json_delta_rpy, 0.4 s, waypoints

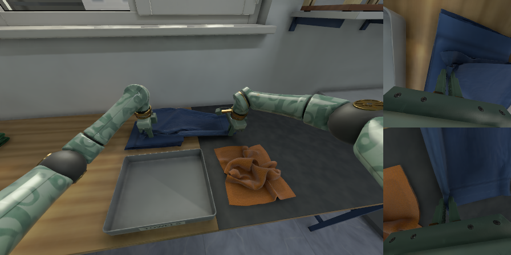R 641 -196 33, 14 3 -99, 98 12 14, 9. L 606 193 57, 7 -1 -100, 99 14 7, 8. Base. Head 0 42. Camera 170 0 491, 74 0 -67, 0 -100 0

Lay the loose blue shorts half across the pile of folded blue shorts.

{"right": {"position": {"x": -2.6, "y": -0.3, "z": -9.5}, "rotation": {"roll": -1.1, "pitch": 6.2, "yaw": 0.0}, "grip": 0.21}, "left": {"position": {"x": -5.8, "y": -0.6, "z": -8.8}, "rotation": {"roll": 0.0, "pitch": 3.8, "yaw": 0.0}, "grip": 0.43}, "base": {"forward": 0.0, "left": -0.2, "turn_left": 0.0}}
